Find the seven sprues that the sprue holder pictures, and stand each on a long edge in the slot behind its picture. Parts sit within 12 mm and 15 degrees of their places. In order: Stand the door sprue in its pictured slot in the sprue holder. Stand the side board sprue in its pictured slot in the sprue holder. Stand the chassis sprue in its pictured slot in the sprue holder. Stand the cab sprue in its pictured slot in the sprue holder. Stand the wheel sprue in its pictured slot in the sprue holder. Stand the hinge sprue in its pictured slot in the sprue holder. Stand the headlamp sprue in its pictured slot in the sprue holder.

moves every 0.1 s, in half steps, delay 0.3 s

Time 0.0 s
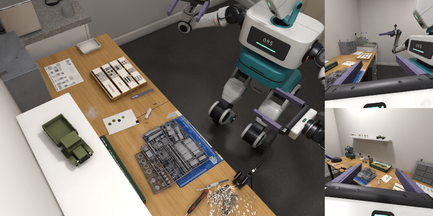C552 R530688522460513409409506541128e544752598 L609714423433507574573485567128e703748415

hold
R500496500 L500496500
R500482500e500482500 L500482500e500482500
R500466500e502466499 L500466500e500464500
R500454500e500454500 L500454500e500456500
R500448500e495446504 L500450500e499454498
R500450500e495448504 L500450500e499456498
R500458500e498458501 L500458500e500458500
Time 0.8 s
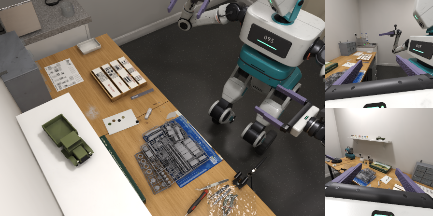C552 R530683522460513409409506541128e544748598 L609708423433507574573485567128e703743415

R500462500e500462500 L500460500e500460500
R500462500e502464499 L500462500e500462500
R500468500e505470496 L500468500e502464504
R500480500e507484492 L500482500e504474505
L500494500
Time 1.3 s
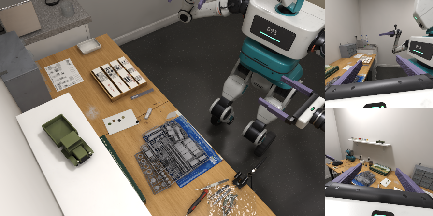C552 R530670522460513409409506541128e543734599 L609695423433507574573484567128e702732414

hold
hold
hold
hold
hold
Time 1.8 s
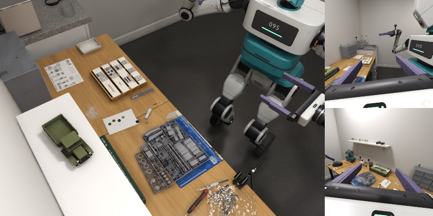C552 R530667522460513409409506541128e544731598 L609692423433507574573485567128e703726415

R501500497500498500500
R501502493501496497500
R501506488503494497500e494500492
R503508483503490497500e493500485
R505508478504486494500e491500484
R507510473506484493500e488498483
R510514469506482493500e488498479
